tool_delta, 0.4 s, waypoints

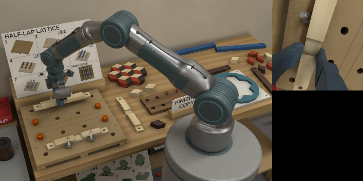R -322 996 1209, 1 100 0, 43 0 -90, 31. Base. Camera 1077, 1 60 80, 100 -2 0

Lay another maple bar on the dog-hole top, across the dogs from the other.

R500500509500500500469 B500500500
